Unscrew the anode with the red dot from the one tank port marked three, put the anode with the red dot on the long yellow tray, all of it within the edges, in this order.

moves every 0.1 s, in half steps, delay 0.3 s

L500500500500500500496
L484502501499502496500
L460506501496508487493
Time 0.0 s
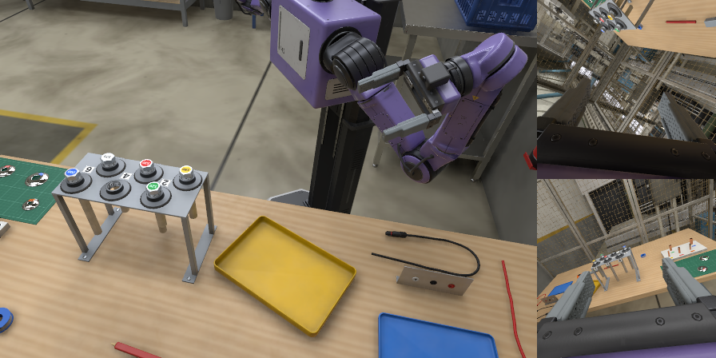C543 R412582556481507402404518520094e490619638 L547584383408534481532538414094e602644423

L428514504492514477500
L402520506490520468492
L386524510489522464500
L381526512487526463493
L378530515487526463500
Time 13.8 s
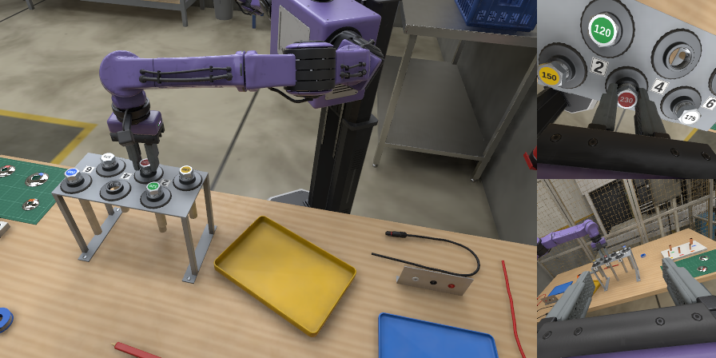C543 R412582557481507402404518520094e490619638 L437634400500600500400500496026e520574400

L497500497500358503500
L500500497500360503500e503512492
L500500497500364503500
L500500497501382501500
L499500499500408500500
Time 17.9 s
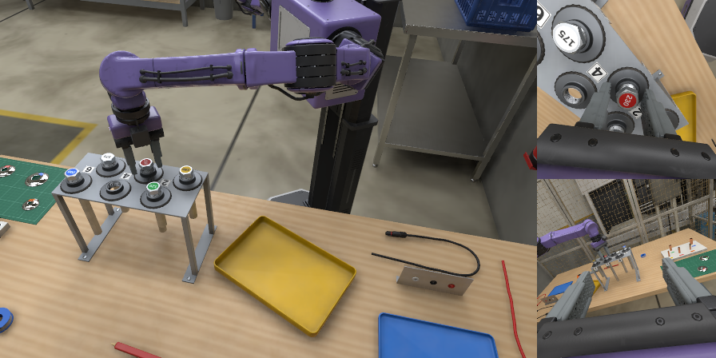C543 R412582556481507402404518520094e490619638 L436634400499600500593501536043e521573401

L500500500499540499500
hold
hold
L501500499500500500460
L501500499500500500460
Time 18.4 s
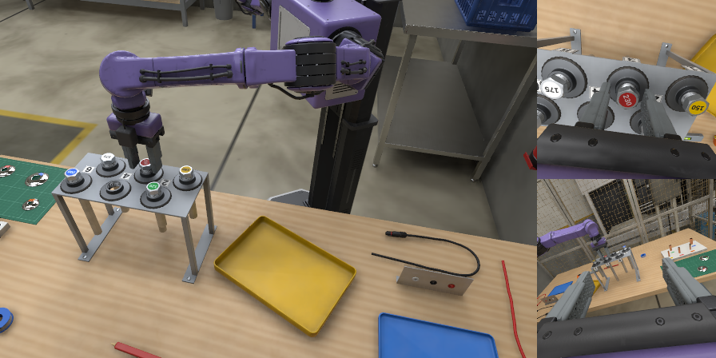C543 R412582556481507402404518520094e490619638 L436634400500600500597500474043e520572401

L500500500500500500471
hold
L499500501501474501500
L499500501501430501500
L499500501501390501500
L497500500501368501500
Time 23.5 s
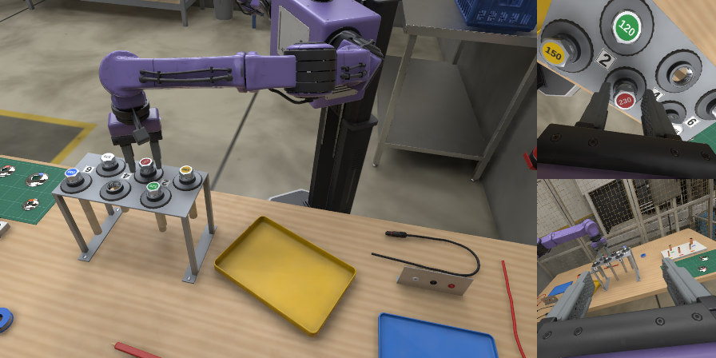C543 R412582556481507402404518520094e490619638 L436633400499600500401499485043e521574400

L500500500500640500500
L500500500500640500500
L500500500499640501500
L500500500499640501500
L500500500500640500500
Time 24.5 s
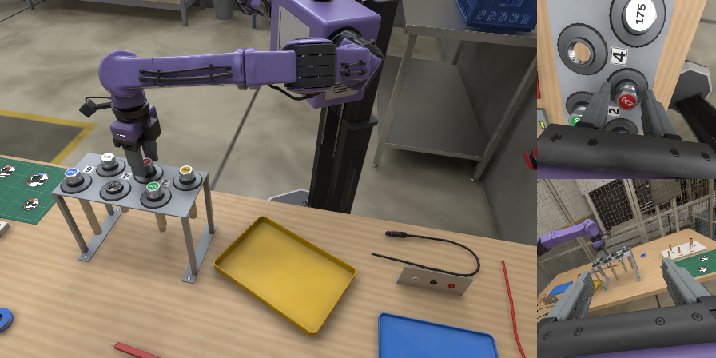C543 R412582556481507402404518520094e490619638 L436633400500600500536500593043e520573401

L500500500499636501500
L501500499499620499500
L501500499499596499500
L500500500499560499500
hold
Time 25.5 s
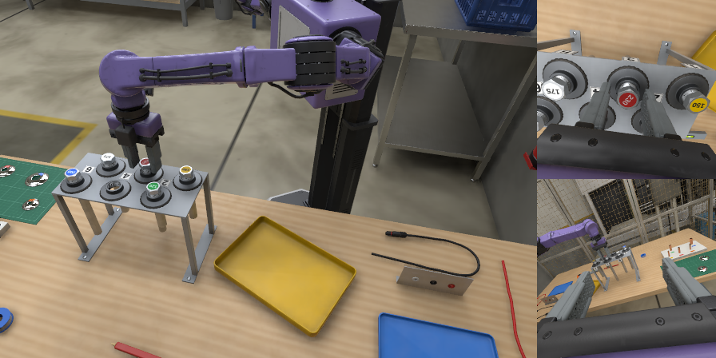C543 R412582556481507402404518520094e490619638 L436633400499600499596500472043e520572401

L499500501501492501500
L499500501501454501500
L499500501501408501500
L499500501501376501500
L499500501501362501500
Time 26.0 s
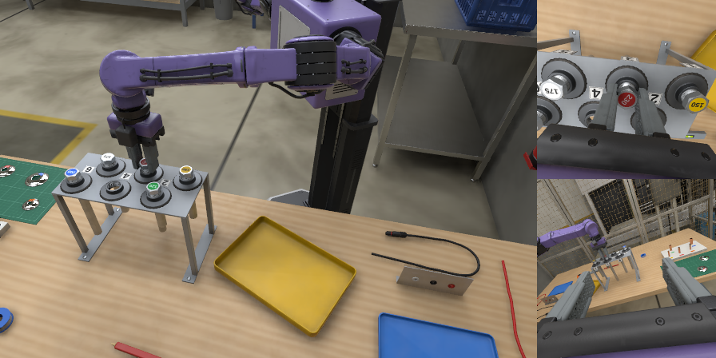C543 R412582556481507402404518520094e490619638 L437633399500600500596500472026e521572401

L499500501501360501500
L497498500501360501500
L496498501501360501500
L496500501501358501500
L496500501501358501500
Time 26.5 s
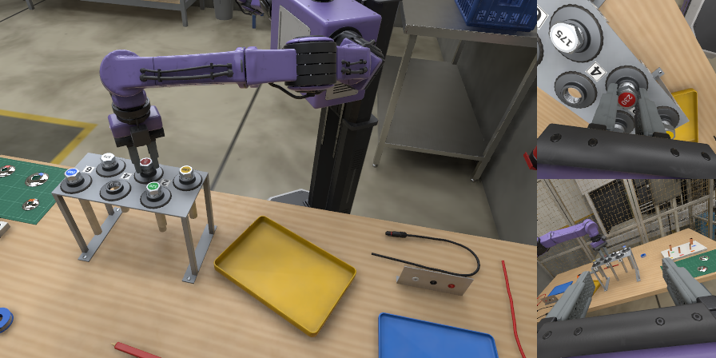C543 R412582556481507402404518520094e490619638 L437633399500600499585500552026e520572401

L494500500501358501500
L496500498500360503500
L496500498500360503500
L496500498500360503500
L494500497500360503500
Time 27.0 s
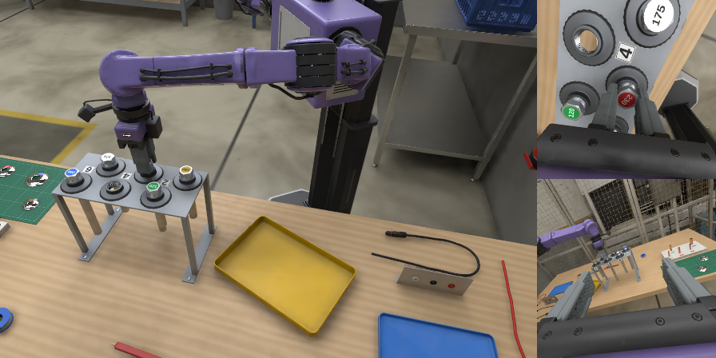C543 R412582556481507402404518520094e490619638 L437633400501600500498500600026e520572401

L494500497500358503500
L496498496500358503500
L496498496500358503500
L496500496500360503500
L497500497500360503500e502510493
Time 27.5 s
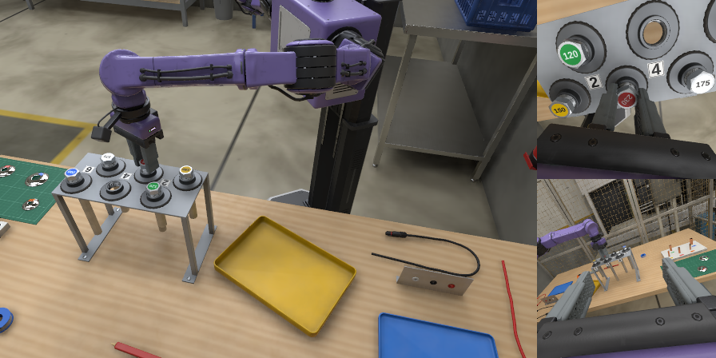C543 R412582557481507402404518520094e490619638 L437633400500600500413500548026e520573401

L497500497500360503500
L499500496500358500500
L499500496500360500500
L499500496500360500500
L500500497500364500500
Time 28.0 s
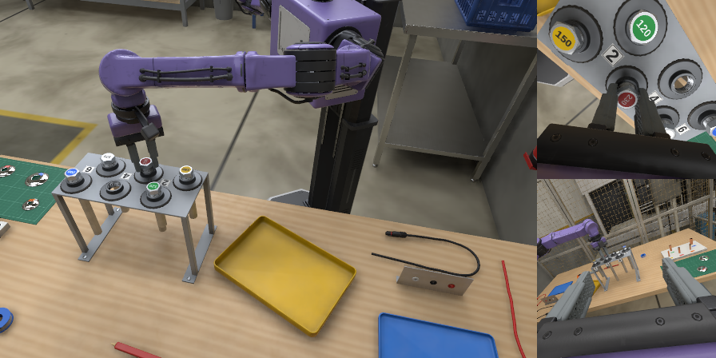C543 R412582557481507402404518520094e490619638 L437633400500600500414500448026e520574400

L500500497500380500500
L500500497500402500500
L501500499500438500500
hold
hold
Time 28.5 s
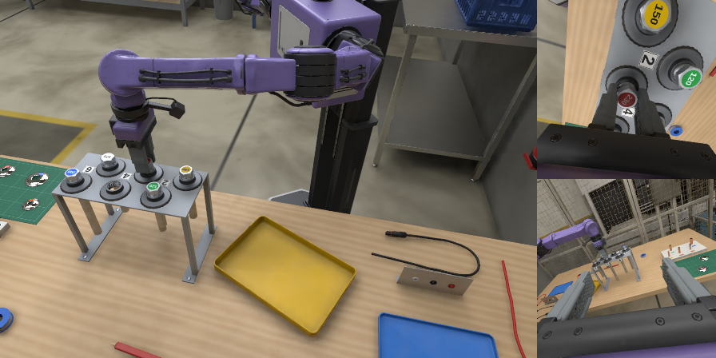C543 R412582556481507402404518520094e490619638 L436633400500600500499500400026e520576399

hold
hold
L500500500500500500517
hold
hold
hold
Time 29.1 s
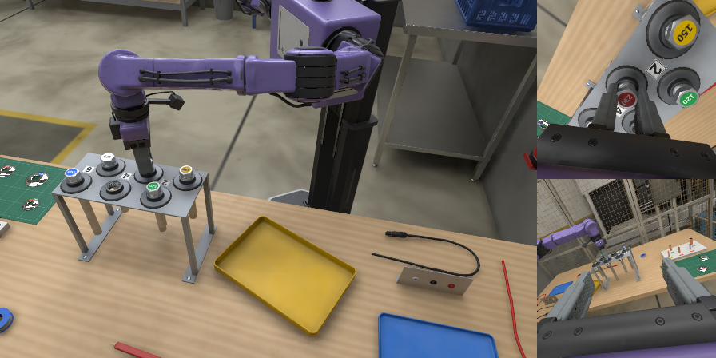C543 R412582556481507402404518520094e490619638 L436633400500600500525500403026e521576399

L500498500500526500500
L500498500499570501500
L500500500499610501500
L501500499500632500500
L501500499500638500500
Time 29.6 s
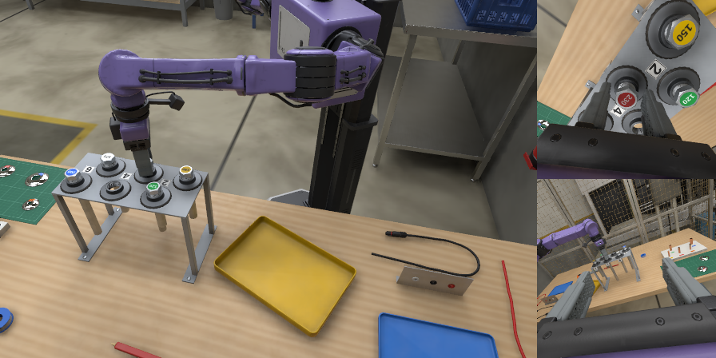C543 R412582556481507402404518520094e490619638 L436633400500600500523500403043e521576399

L500500500500640500500
L500500500499640501500
L500500500499640501500
L500500500497638500500
L500500500499638499500
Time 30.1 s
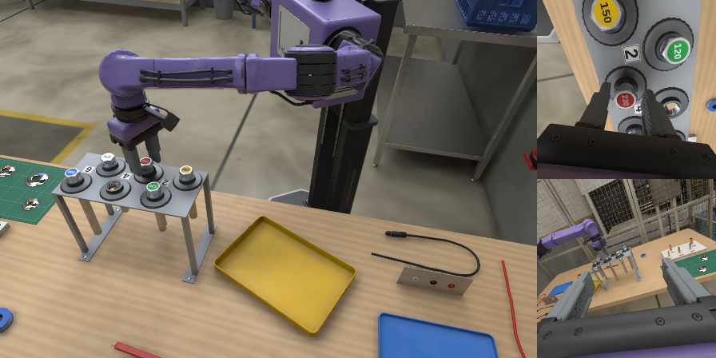C543 R412582556481507402404518520094e490619638 L437633400499600500437500423043e521575399

L500500500499638499500
L500498500500640500500
L500500500499640501500
L500500500499640501500
L500500500499640501500
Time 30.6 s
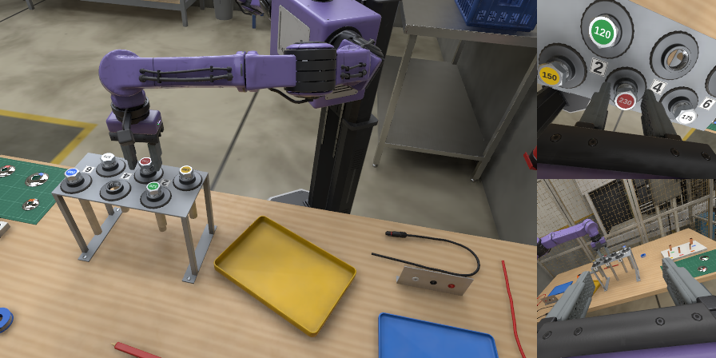C543 R412582556481507402404518520094e490619638 L436633400500600500401500515043e520574400

L500500500500640500500
L500500500500640500500
L500500500500640500500
L500498500499638501500
L500498500499638501500
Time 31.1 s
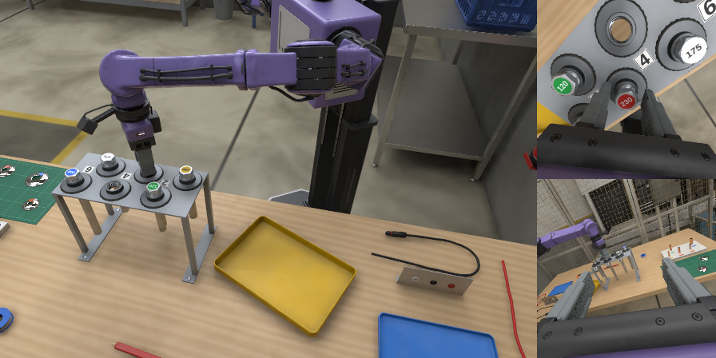C543 R412582556481507402404518520094e490619638 L436633400499600500464500593043e521573400

L500500500497638500500
L500500500499640499500
L500500500499640499500
L500500500500640500500
L501500499500628500500
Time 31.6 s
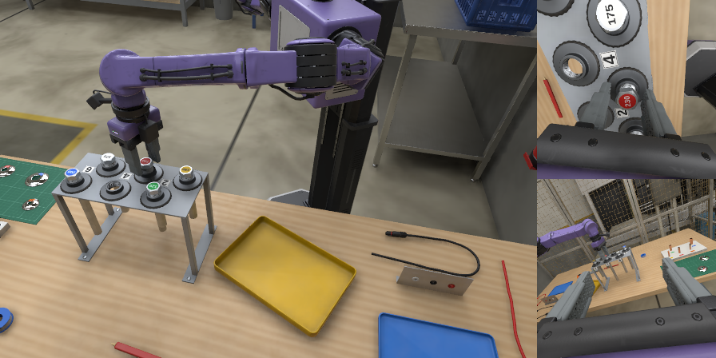C543 R412582556481507402404518520094e490619638 L436633400499600500562501578043e521572401

L501500499500604500500
L501500499500572500500
L500500500500538500500
hold
hold
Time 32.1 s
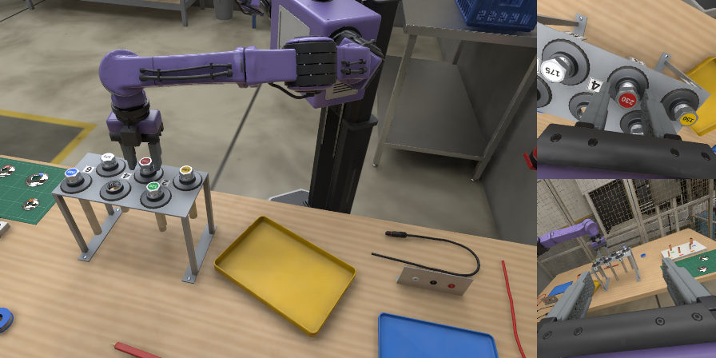C543 R412582556481507402404518520094e490619638 L436633400499600500600501492043e521572401

L500500500500500500460
L500500500500500500460
L500500500500500500460
L499500501500500500490
L499500501500474500490
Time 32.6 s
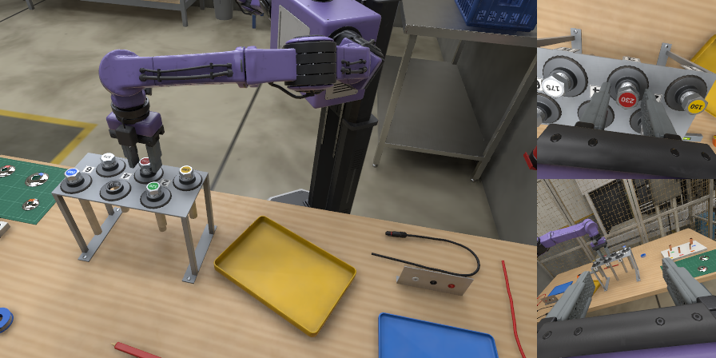C543 R412582556481507402404518520094e490619638 L436633400499600500597501475043e521572401

L499500501500430500490
L499500501500390500500
L499500501500368500500
L497500500500360500500
L497500500500358500500
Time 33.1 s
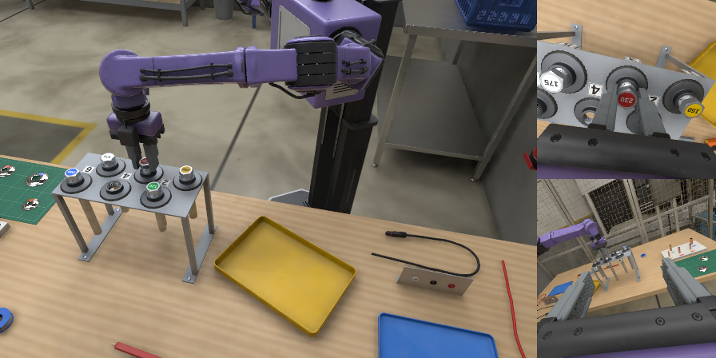C543 R412582556481507402404518520094e490619638 L437633400499600500599501489026e521572401

L497500500501358501500
L497500500501360501500
L497500500501360501500
L496500498501360501500
L496500498501358501500
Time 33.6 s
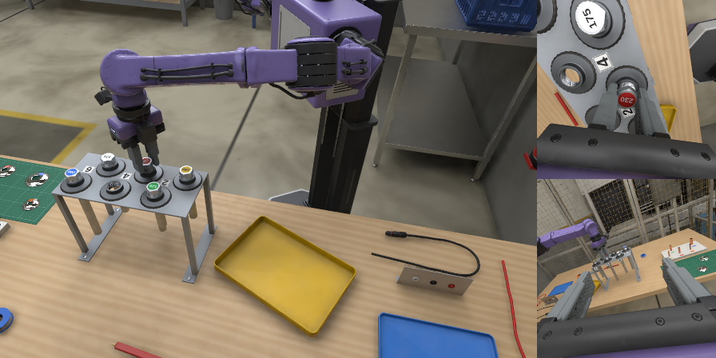C543 R412582557481507402404518520094e490619638 L437633400500600499562501578026e521572401

L496500498501358501500
L496500498501358501500
L496500498501358501500
L496500498501358501500
L496500498501358501500
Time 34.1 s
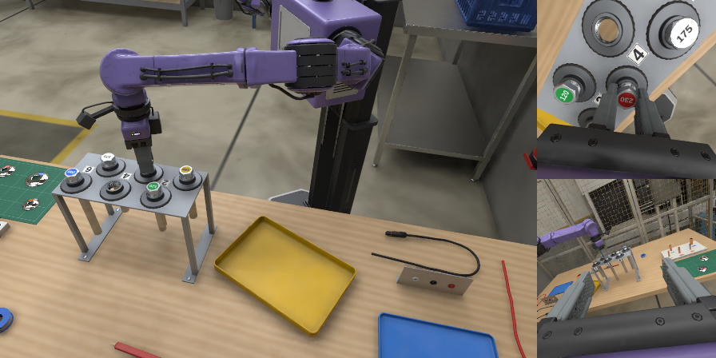C543 R412582557481507402404518520094e490619638 L437633400500600499464501593026e520573401

L497500497500360503500
L497500497500360503500
L497500497500360503500
L497500497500358503500
L497500497500358503500
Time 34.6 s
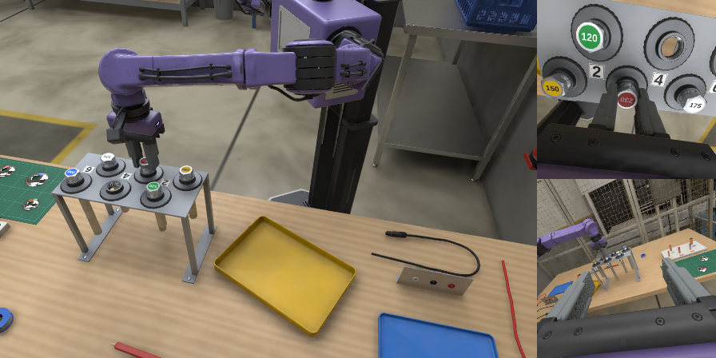C543 R412582557481507402404518520094e490619638 L437633400501600500401501516026e520573400

L497500497500358503500
L499500496500360503500
L500500497500360503500
L500500497499372501500
L500500497500394500500
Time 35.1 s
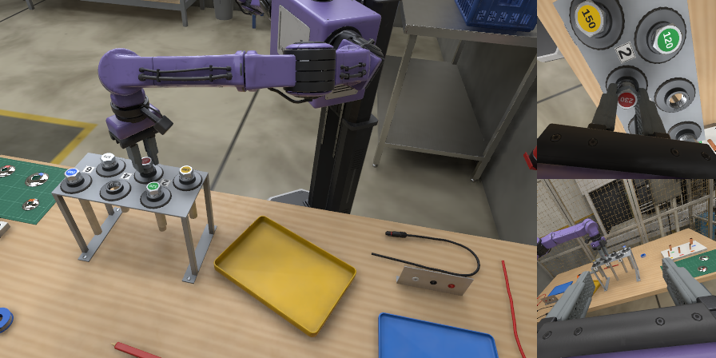C543 R412582557481507402404518520094e490619638 L437633400500600500437500422026e520574400

L499500499500428500500
L499500499500462500500
hold
hold
hold
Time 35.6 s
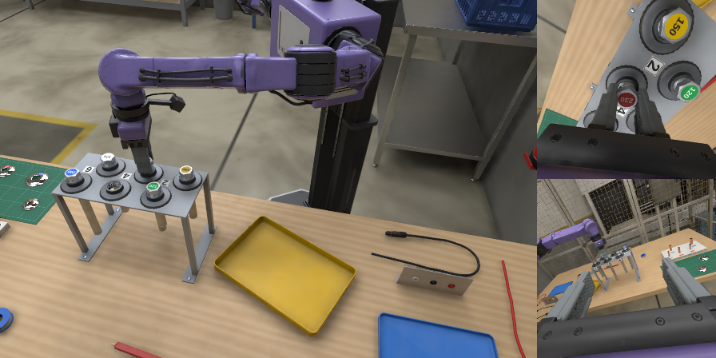C543 R412582557481507402404518520094e490619638 L436633400500600500519500402026e521575400

L500500500500500500517
hold
hold
hold
L500498500500508500500
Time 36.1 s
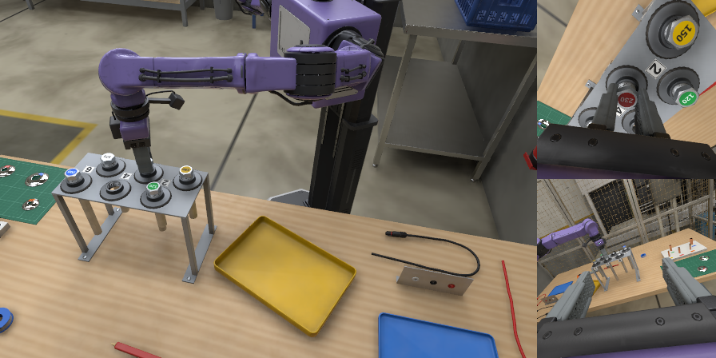C543 R412582556481507402404518520094e490619638 L436633400500600500525500403034e521575400

L500498500500546500500
L500500500500592500500
L500500500499624501500
L500500500499636501500
L501500499499640501500
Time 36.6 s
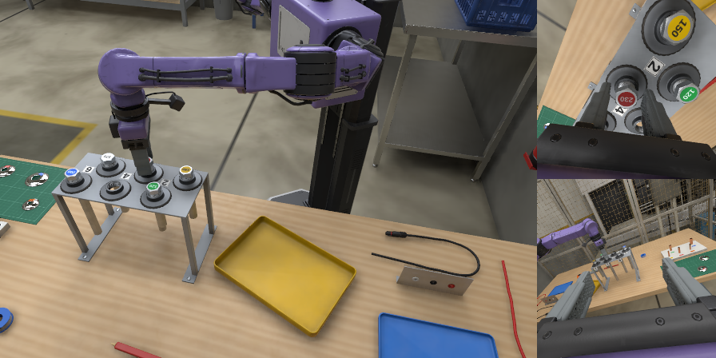C543 R412582556481507402404518520094e490619638 L436633400500600500512500401043e520575400

L501500499500640500500
L500500500499640499500
L500500500499640499500
L500500500499640501500
L500500500499640501500
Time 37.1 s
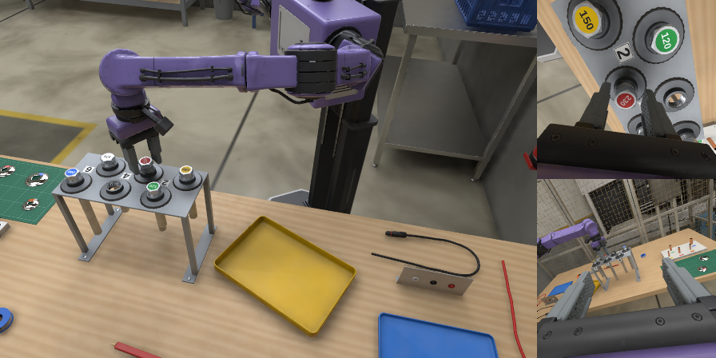C543 R412582556481507402404518520094e490619638 L437633400499600500422500438043e521574400

L500500500499640501500
L500500500500640500500
L500500500500640500500
L500498500500638500500
L500498500499640501500
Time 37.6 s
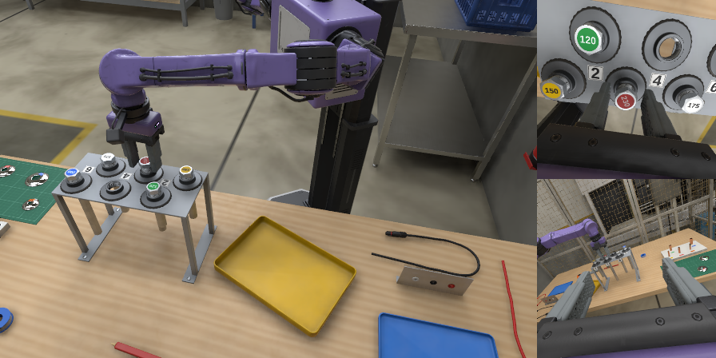C543 R412582556481507402404518520094e490619638 L436633400499600500407499536043e521573400

L500500500499640501500
L500500500499640501500
L500500500499640501500
L500500500499638499500
L501500499499640499500
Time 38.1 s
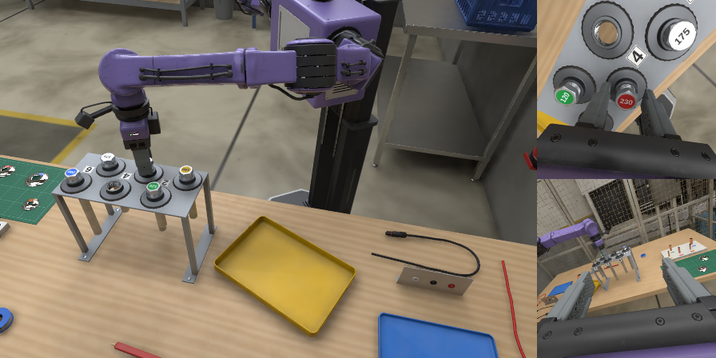C543 R412582556481507402404518520094e490619638 L436633400499600500485500599043e521572401

L500500500499640499500
L500498500500640500500
L500500500500640500500
L501500499500636500500
L501500499500618500500
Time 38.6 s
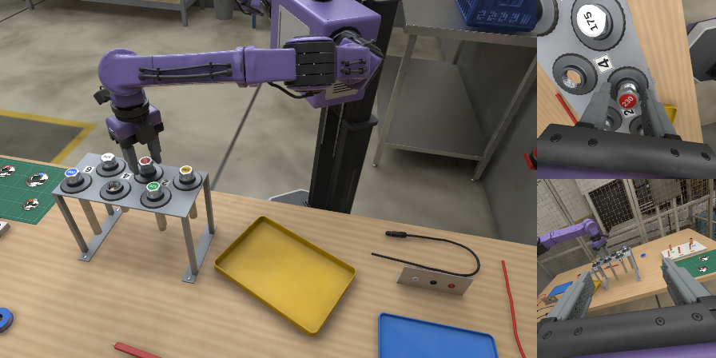C543 R412582556481507402404518520094e490619638 L436633400500600500578500563043e520572401

L500500500500592500500
L500500500500556500500
hold
hold
L500500500500500500460
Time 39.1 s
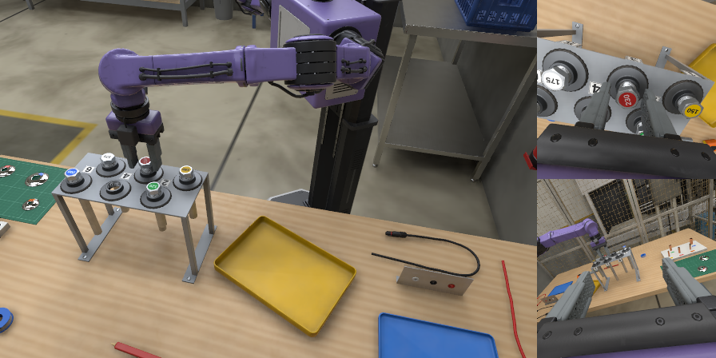C543 R412582556481507402404518520094e490619638 L436633400499600500598501480043e521571401

L500500500500500500460
L500500500500500500471
hold
L499500501500492500500
L499500501500454500500
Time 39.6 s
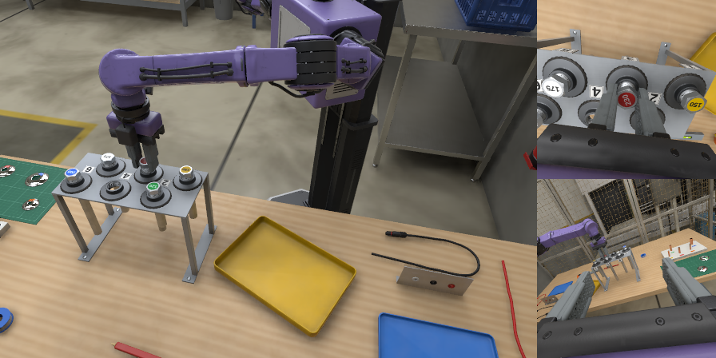C543 R412582556481507402404518520094e490619638 L437633399500600500596500473026e520571401

L499500501500412500500
L499500501500378500500
L499500501500366500500
L499500501501362501500
L497500500501362501500
L497500500501362501500
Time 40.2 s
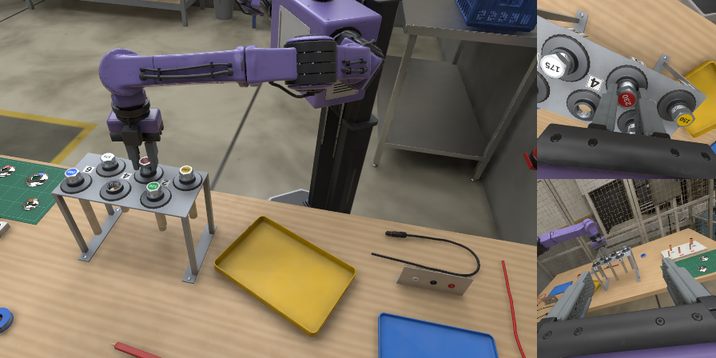C543 R412582556481507402404518520094e490619638 L437633399500600500599500514026e521572401

L497500500501362501500
L497500500501362501500
L494500500501362501500
L496500498501362501500
L496500498501362501500
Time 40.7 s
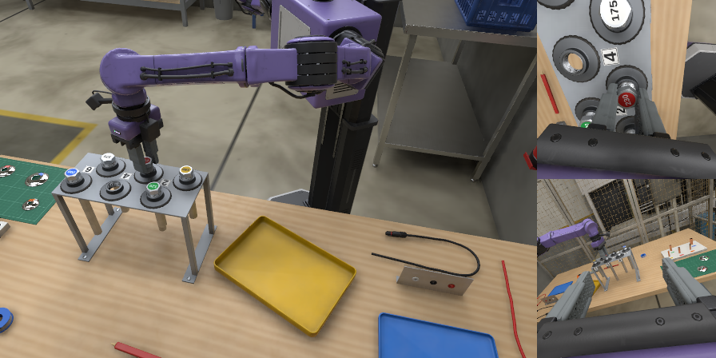C543 R412582557481507402404518520094e490619638 L437633400500600500540500591026e521572401

L496500498501362501500
L496500498501362501500
L494500497501362501500
L494500497501362501500
L496500496500362503500
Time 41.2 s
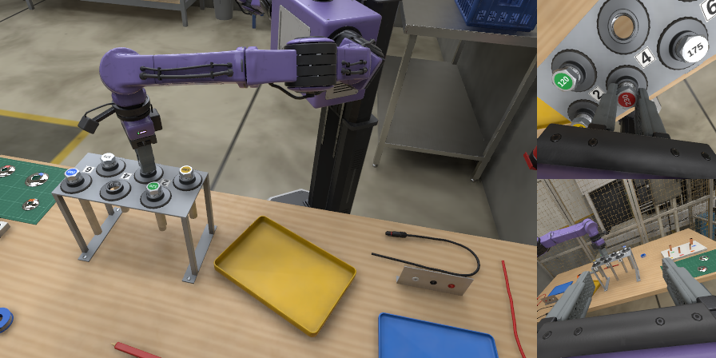C543 R412582557481507402404518520094e490619638 L437633400500600500443501582026e521572401

L496500496500362503500
L497500497500360503500
L497500497500360503500e505512493
L499500496500362503500
L499500496500366503500
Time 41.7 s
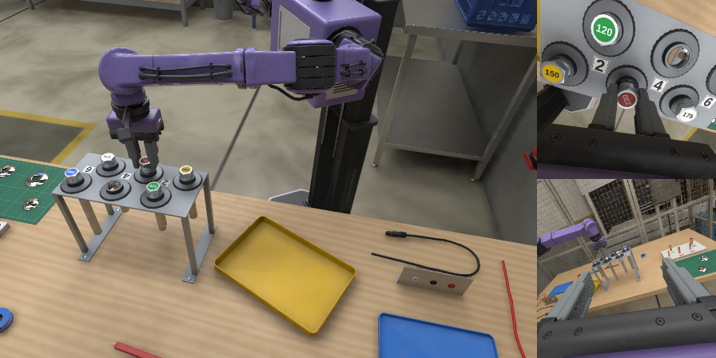C543 R412582557481507402404518520094e490619638 L437632400500600500400500495026e520573401

L499500496500386503500
L500498497500410503500
L500494497500446500500
L499490499
hold
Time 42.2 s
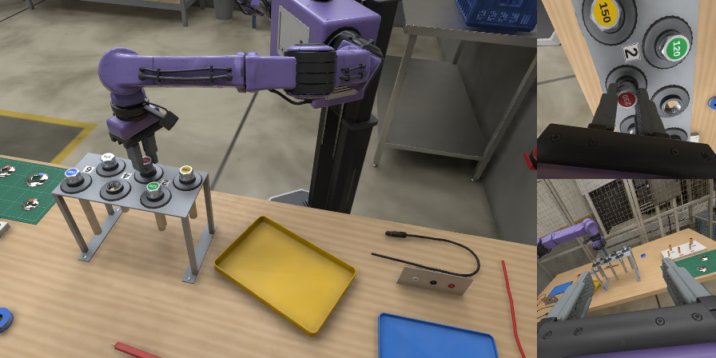C543 R412582557481507402404518520094e490619638 L436632400499600500450500414026e521575400

hold
hold
L501498501
hold
hold
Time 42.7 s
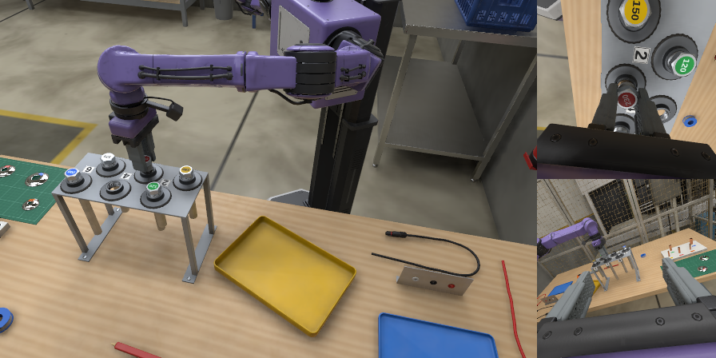C543 R412582556481507402404518520094e490619638 L436631399500600500472500404026e521575400

L500502500
L500506500500500500521
hold
hold
hold
L501502499500508500500
